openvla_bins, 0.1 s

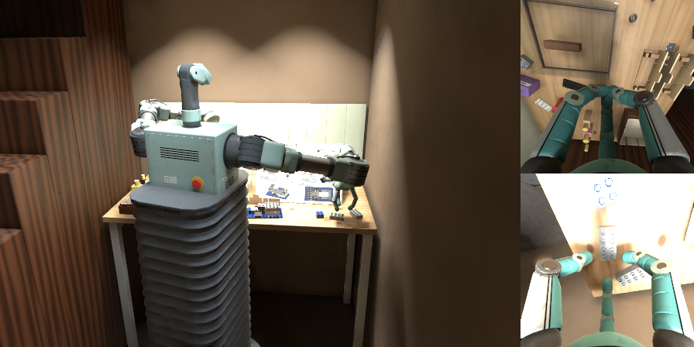R 361 144 1764, 1 94 35, 75 -24 61, 50, tips 0 -33 146, 29 17 147, -28 17 147. L -238 -45 1999, 1 94 35, 49 30 -82, 0, tips 0 8 146, 7 -3 147, -6 -4 147. Base. Camera 810, -1 -94 -34

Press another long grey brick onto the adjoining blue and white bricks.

129 133 131 128 128 128 91 128 128 128 128 128 128 128 128 128 128 128 128 128 128 128 0 128 128 128 128 128 128 128 128 128 128 128 128
